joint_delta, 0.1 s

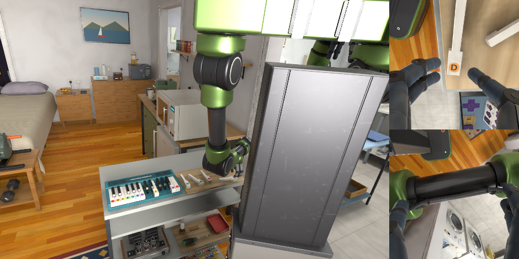R joints -5 77 128 -3 115 2, 274 -201 1611, 0 0 -100, 100 0 0, 126, tips 0 -75 146, 12 74 147, -12 74 147. L joints -24 7 80 -34 -64 -120, 532 80 911, 0 0 -100, 90 44 0, 37, tips 0 28 145, 12 -26 147, -12 -27 146. Torso joints 815. Base. Camera -619 191 1641, 92 12 -38, 15 -99 6

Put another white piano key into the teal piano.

L500500497499506502501t500500500i500500500m500500500 B500500500
